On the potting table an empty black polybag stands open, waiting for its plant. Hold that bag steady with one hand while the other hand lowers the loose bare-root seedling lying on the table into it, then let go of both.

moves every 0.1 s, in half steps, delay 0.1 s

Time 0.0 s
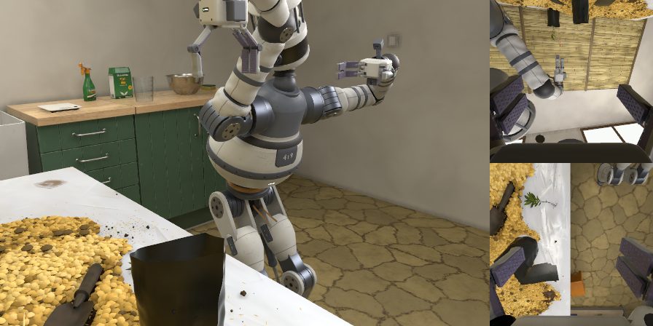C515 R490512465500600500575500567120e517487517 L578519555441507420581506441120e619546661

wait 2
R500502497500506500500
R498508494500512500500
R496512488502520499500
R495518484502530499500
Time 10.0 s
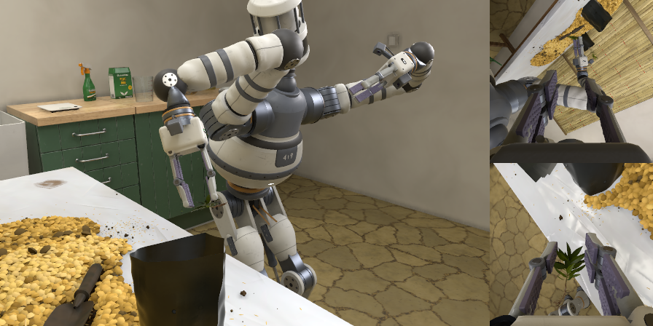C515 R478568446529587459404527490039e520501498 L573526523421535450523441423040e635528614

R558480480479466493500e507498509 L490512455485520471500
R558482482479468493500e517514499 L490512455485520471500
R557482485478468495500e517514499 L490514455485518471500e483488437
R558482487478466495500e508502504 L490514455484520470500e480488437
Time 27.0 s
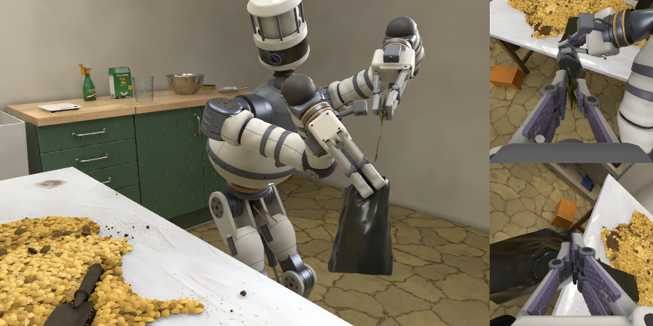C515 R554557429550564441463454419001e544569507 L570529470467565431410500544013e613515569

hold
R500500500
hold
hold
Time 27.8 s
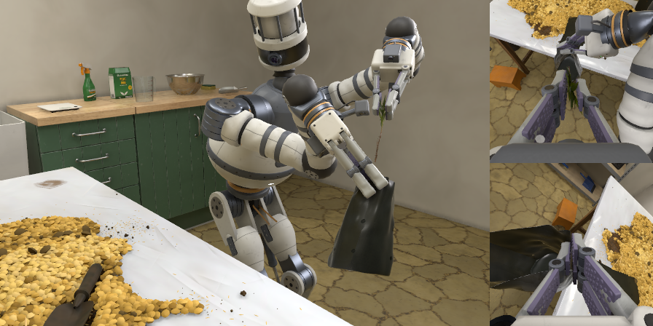C515 R555558430550564442464454419001e544569507 L570530470467565431410500544013e613515569

hold
hold
L500504497
L501512492
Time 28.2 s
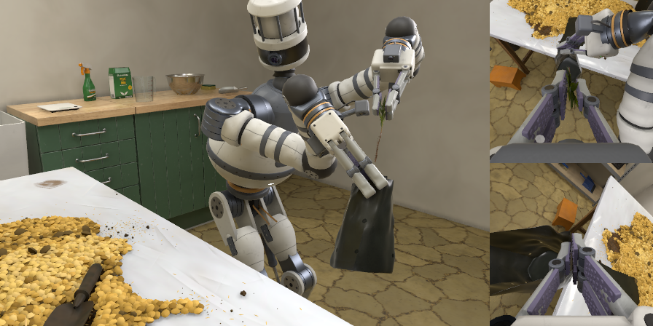C515 R555558430550564442464454419001e544569507 L570530470467565431410500544013e613515569

L499524483
L500534477
L496542470
L493548465
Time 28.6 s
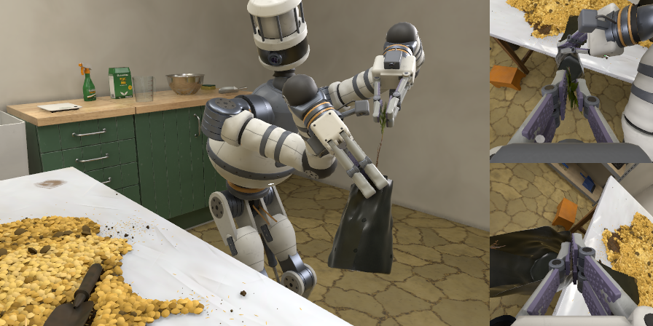C515 R555558430550564442464454419001e544569507 L570534467467565431410500544013e612517567

L489554463
L486554460
L483556460e482536468
L482556461
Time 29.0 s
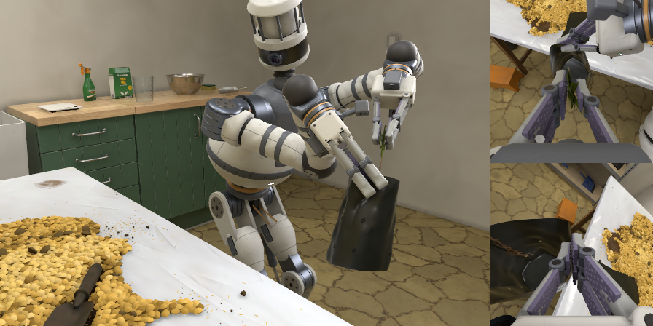C515 R555558430550564442464454419001e544569507 L568544459466565432410500544013e609522561

L483554462498500501500
L485550466
L488542472
L489536476
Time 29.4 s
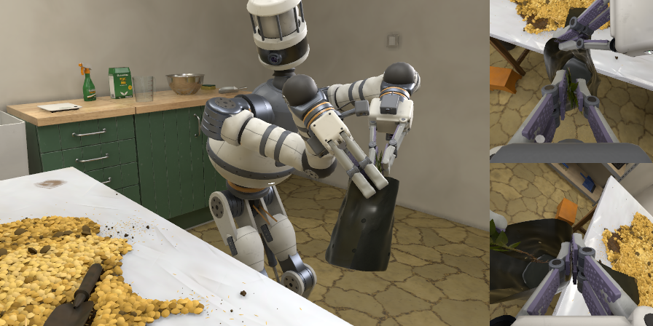C515 R555558430550564442464454419001e544569507 L564555452466564432410499544013e605529555

L489530480
L492528483
L493528485
L493526485
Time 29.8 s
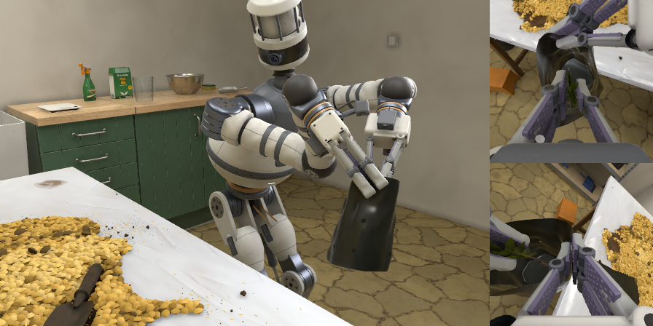C515 R555558430550564442464454419001e544569507 L562562447466564431410500544013e601532551

L493526485
L493526485
L493526485
L492526486
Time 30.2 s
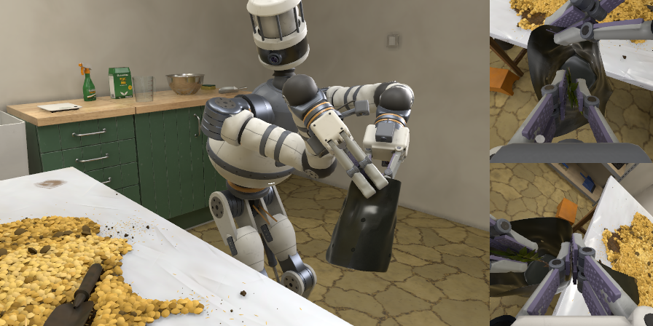C515 R555558430550564442464454419001e544569507 L561567444466564431410500544013e598535549

L493524488
L494520489
L497516492
L498510494
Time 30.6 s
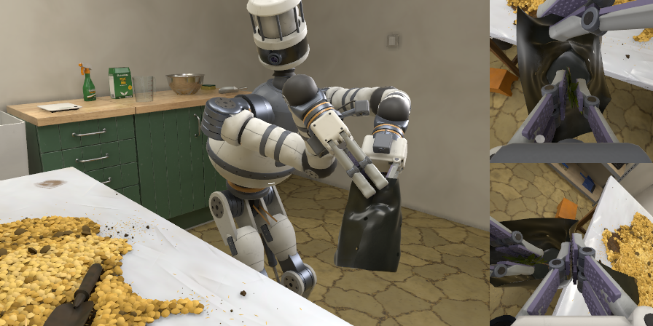C515 R555558430550564442464454419001e544569507 L559572442466564431410500544013e595538547

hold
hold
hold
hold
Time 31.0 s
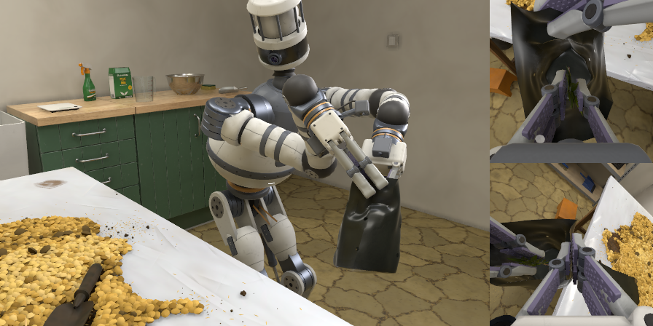C515 R555558430550564442464454419001e544569507 L559573441466564431410500544013e594539546

hold
hold
hold
hold
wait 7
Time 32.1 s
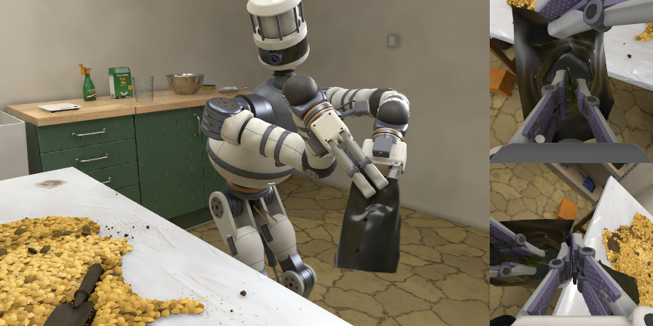C515 R555558430550564442464454419001e544569507 L559573441466564431410500544013e594539546

hold
L500500500500500500515
hold
hold
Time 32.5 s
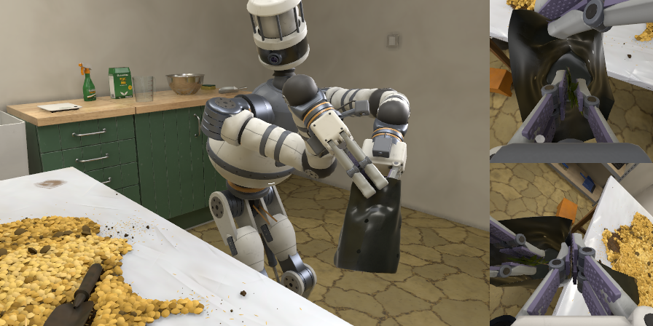C515 R555558430550564442464454419001e544569507 L559573441466564431410500544013e594539546

hold
hold
hold
hold
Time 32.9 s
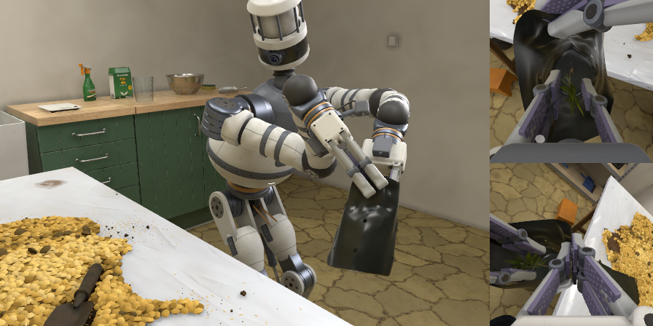C515 R555558430550564442464454419001e544569507 L559573441466564431410500544028e594539546

L502496506
L506492511
L511482520e527490514
L513474526e532486518
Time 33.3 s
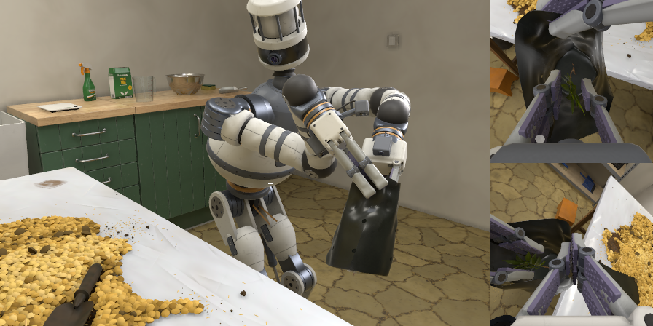C515 R555558430550564442464454419001e544569507 L559573442466564431410500544028e596538547

L519466536e542478528
L520460545e545470531
R497498500 L525452551e549466543
R492498496502504499500 L528448557e548466544
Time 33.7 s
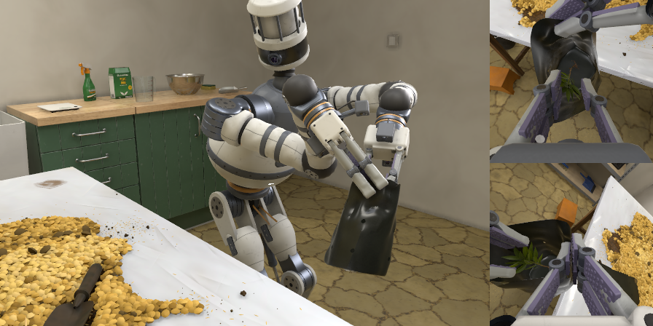C515 R555558430550564442464454419001e544569507 L563566449466564431410500544028e604534553

R478496489502510496500 L528444557
R462500481503516495500e501490494 L525452554
R440498473504524492500e500482490 L518464539
R425496467504530489500e500474487 L513476526
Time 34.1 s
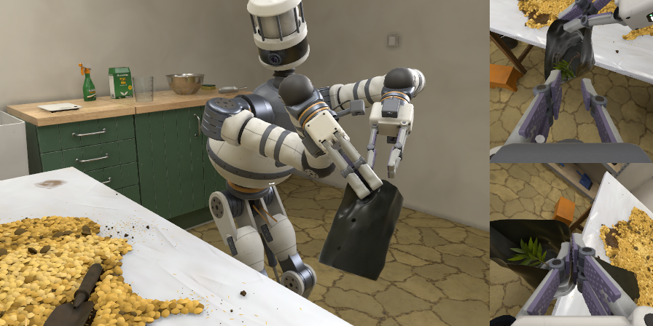C515 R551557428548564440458456420001e544568506 L568556460467564431410500544028e613527562

R416496462506534488500 L504490512
R412496460506536488500
R412496460506538488500
R411496461506538488500
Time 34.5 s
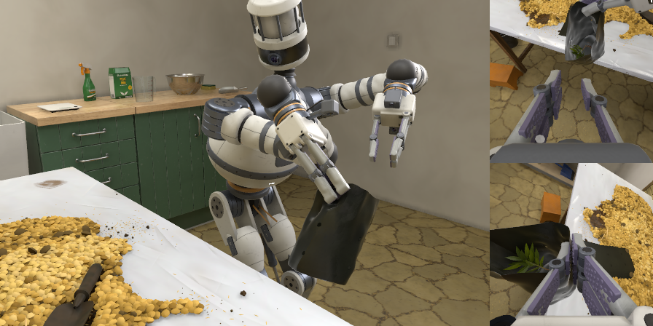C515 R535557420540563433439464430001e543563502 L570553464466564431410500544028e615525565

R412498463507536489500
R413498462507536489500
R416500462506536488500
R417502463506536488500e470488462
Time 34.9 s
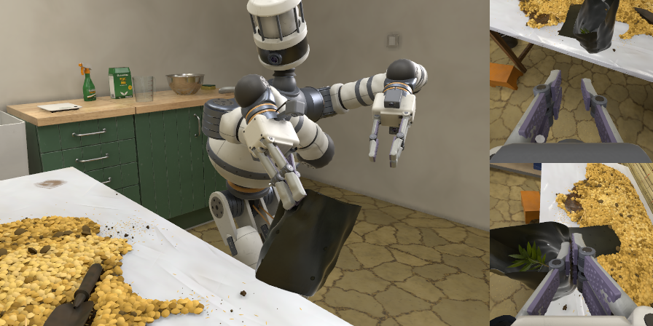C515 R517556413528563428420473446001e539558495 L570553464466564431410500544028e615525565

R419504465506534488500e469492464
R419506465507534489500e469492464
R421506465505532491500e468488466
R421506465505532491500e467490468
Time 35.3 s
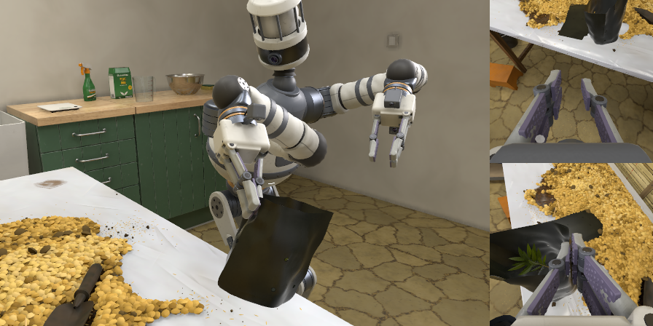C515 R501557405516565425408482465001e533555488 L570553464466564431410500544028e615525565

R421504465504532489500e464488467
R423506467504532489500e462490469
R431510471503530490500e466492473
R439512474504526492500e471494480
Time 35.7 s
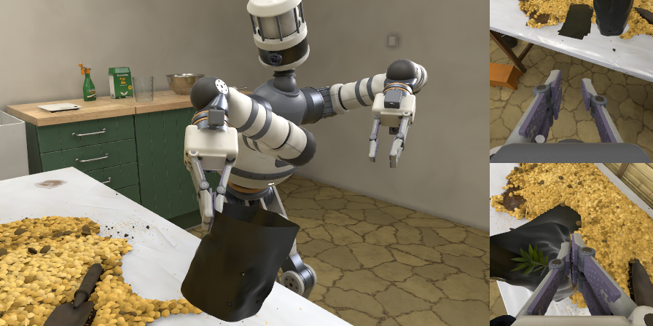C515 R485558398505567426402491485001e526553481 L570553464466564431410500544028e615526565

R458520482503518495500e479504486
R473524488500512497500
R482528494499508498500
R482526496500506500500
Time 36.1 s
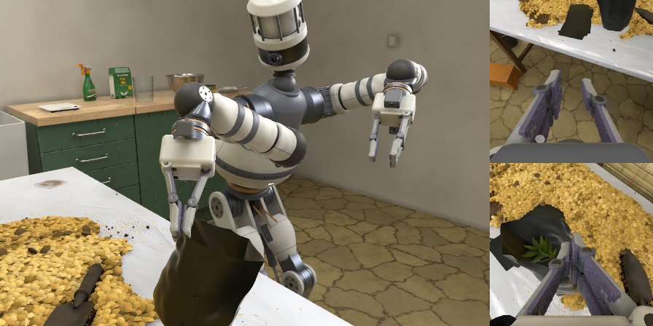C515 R476562394498569427400495499001e521553477 L570553464466564431410500544028e615526565

R476520496502506499500
R469516494502508496500
R464512493502510496500e477504487
R463510491502510496500e474504487
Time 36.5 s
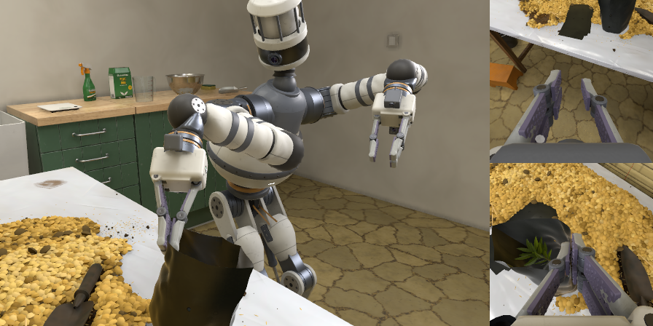C515 R471567393495569428400497504001e519554476 L570553464466564431410500544028e615526565

R464508493500510497500e477502487
R469506494500508497500e481498489
R479506496502506499500
R485502497
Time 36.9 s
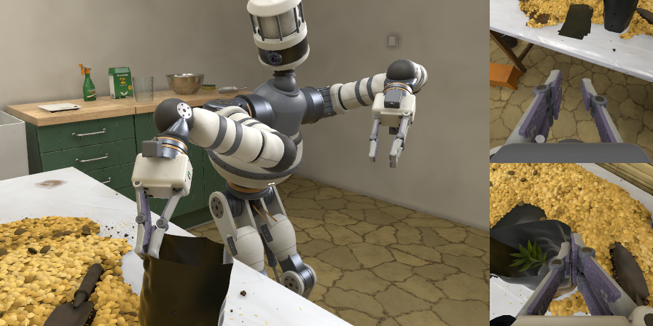C515 R464568392492570429400499510001e515554474 L570553464466564431410500544028e615526565

R492502499500502500500
hold
hold
hold
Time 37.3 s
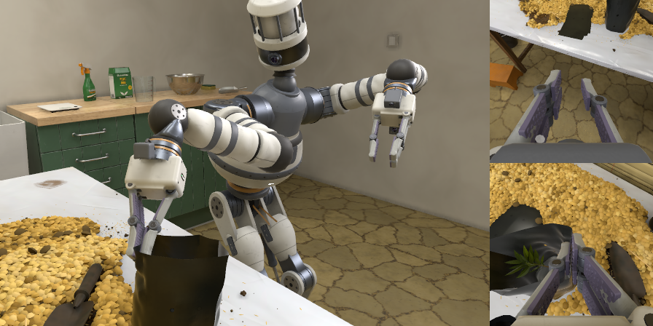C515 R462569391491570430401500512001e513554473 L570553464466564431410500544028e615526565

hold
hold
hold
hold
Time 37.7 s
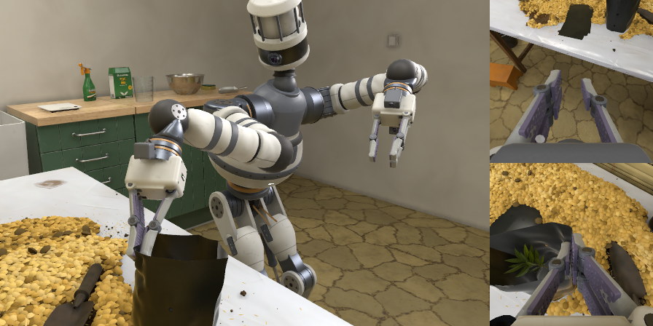C515 R462569391491570430401500512001e513554473 L570553464466564431410500544028e615526565

hold
hold
hold
hold
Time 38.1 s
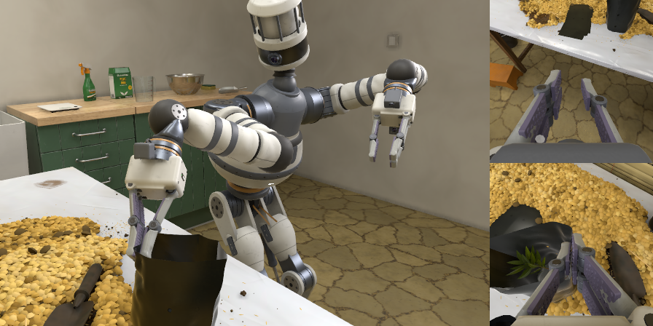C515 R462569391491570430401500512001e513554473 L570553464466564431410500544028e615526565

R500500500500500500527
hold
hold
hold
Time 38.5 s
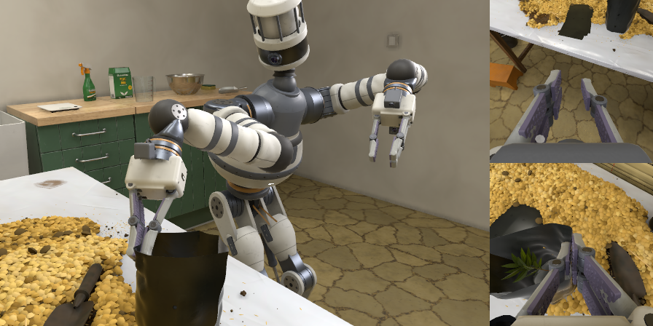C515 R462569391491570430401500512001e513554473 L570553464466564431410500544028e615526565

hold
hold
R500498500
R501494502
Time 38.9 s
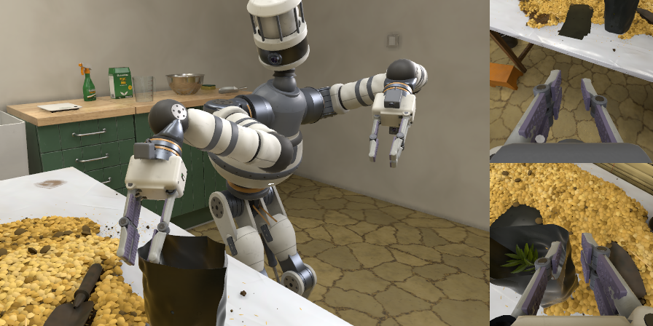C515 R462569391491570430401500512028e513554473 L570553464466564431410500544028e615526565

R501486504
R501474507
R499464511e498480497
R500450516e498474497
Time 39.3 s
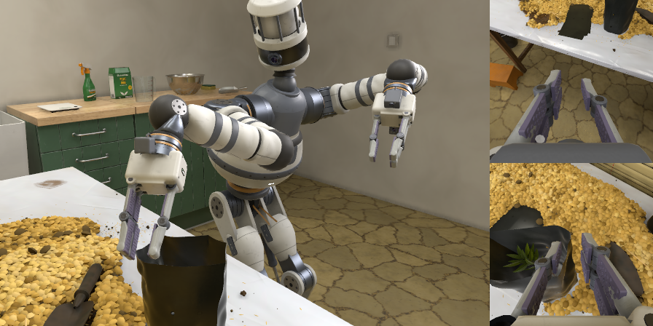C515 R462566392491570430401499512028e514552473 L570553464466564431410500544028e615526565

R499440521e499468498
R501428530e500458500
R503420539e502454503
R505420539e509448508
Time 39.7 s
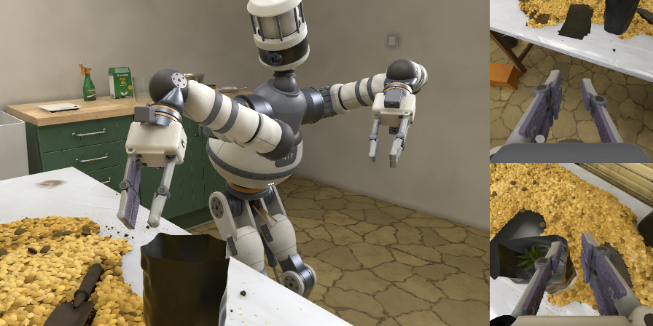C515 R462554396491570429401499512028e514546473 L570553464466564431410500544028e615526565

R505426539e514434514
R504444530e512440516
R502462519e507458512
R502482509e502478506
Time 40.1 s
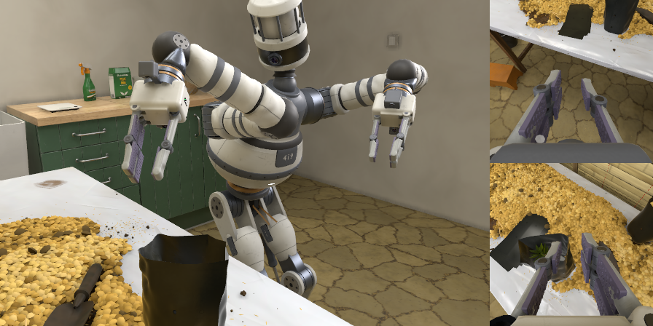C515 R463540404491570429401500512028e516534476 L570553464466564431410500544028e615526565

L502500499
hold
hold
hold
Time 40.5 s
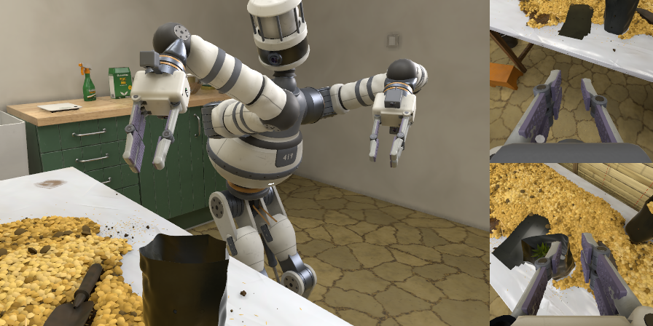C515 R463537405491570430401500512028e517532477 L570553463466564431410500544028e615526565

hold
hold
hold
hold
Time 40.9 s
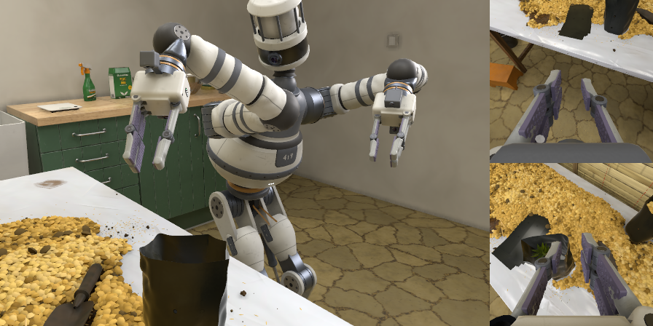C515 R463537405491570430401500512028e517532477 L570552463466564431410500544028e615526565

hold
hold
hold
hold
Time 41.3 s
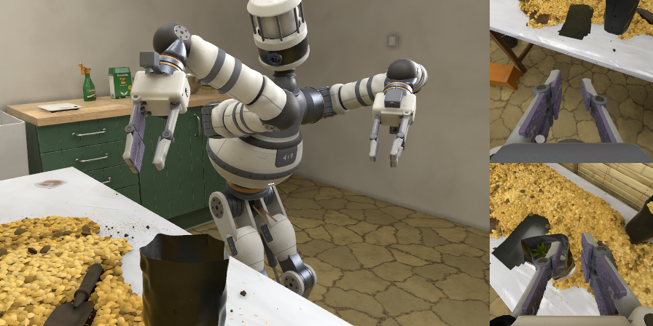C515 R463537405491570430401500512028e517532477 L570552463466564431410500544028e615526565

hold
hold
hold
hold
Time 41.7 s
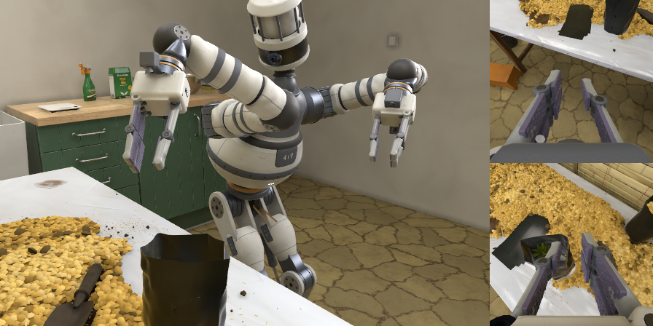C515 R463537405491570430401500512028e517532477 L570552463466564431410500544028e615526565

hold
hold
hold
hold
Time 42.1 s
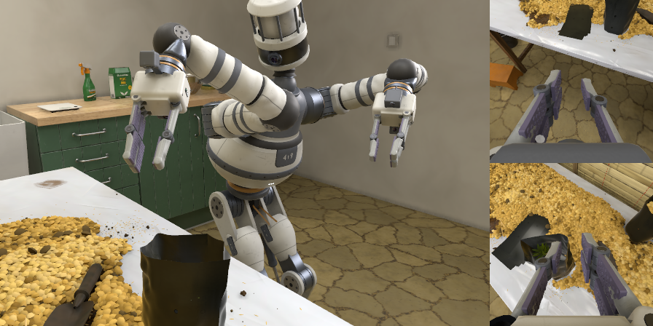C515 R463537405491570430401500512028e517532477 L570552463466564431410500544028e615526565

hold
hold
hold
hold
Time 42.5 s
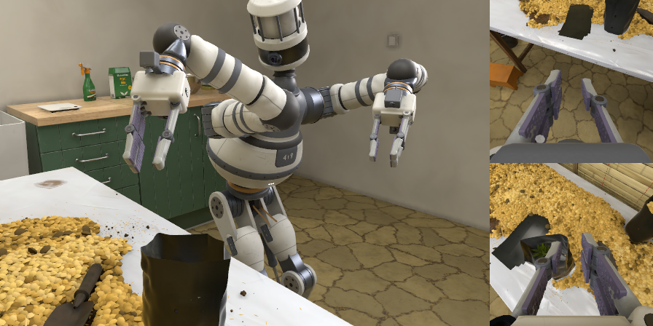C515 R463537405491570430401500512028e517532477 L570552463466564431410500544028e615526565

hold
hold
hold
hold
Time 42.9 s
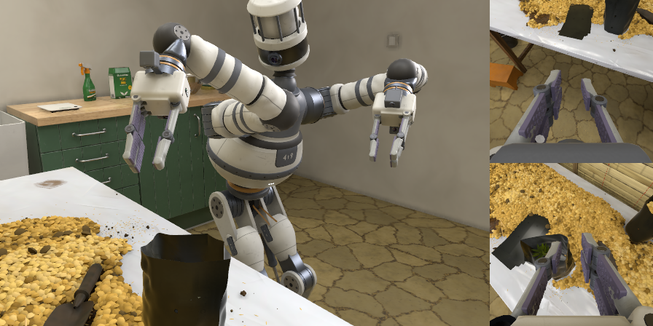C515 R463537405491570430401500512028e517532477 L570552463466564431410500544028e615526565

hold
hold
hold
hold
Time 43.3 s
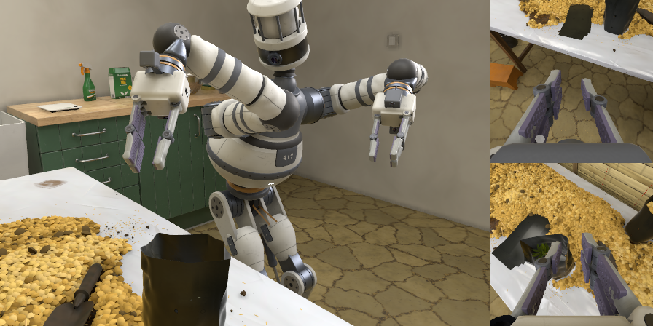C515 R463537405491570430401500512028e517532477 L570552463466564431410500544028e615526565

hold
hold
hold
hold
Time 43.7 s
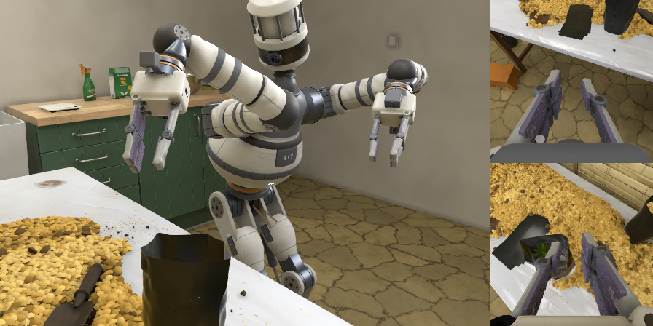C515 R463537405491570430401500512028e517532477 L570552463466564431410500544028e615526565

hold
hold
hold
hold
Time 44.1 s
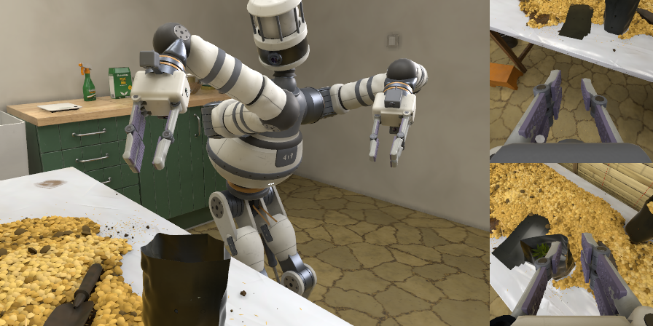C515 R463537405491570430401500512028e517532477 L570552463466564431410500544028e615526565

done
